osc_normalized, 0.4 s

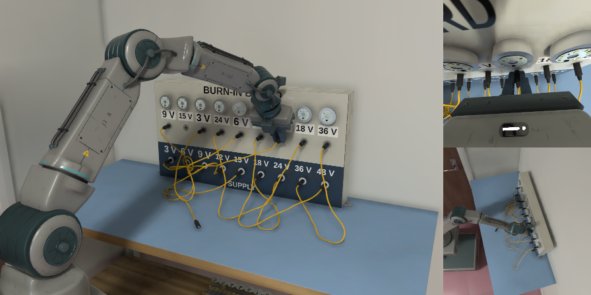R 786 -4 196, 61 14 -78, 22 -98 0, 11. Base. Camera -253 -696 545, 72 63 -29, 66 -75 -2

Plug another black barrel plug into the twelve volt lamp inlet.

[0.057, 0.014, 0.000, 0.000, 0.000, 0.000, 1.00, 0.000, 0.000, 0.000]
